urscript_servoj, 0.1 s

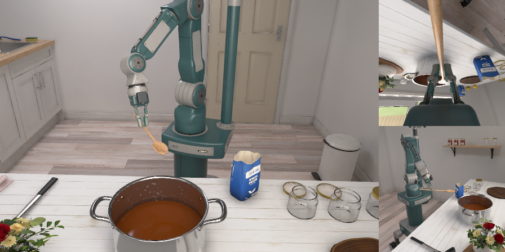R joints 18 -3 127 25 48 -80, 392 -55 213, 26 25 -93, -71 70 -1, 9. Base. Camera 1251 370 647, -87 -26 -42, -30 96 1
servoj([0.3181, -0.0483, 2.2236, 0.4443, 0.8402, -1.3898])
rq_move(222)
set_base([0.000, 0.000, 0.0000])

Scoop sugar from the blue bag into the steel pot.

servoj([0.1555, -0.1797, 2.3083, 0.3252, 0.8103, -1.0000])
rq_move(255)
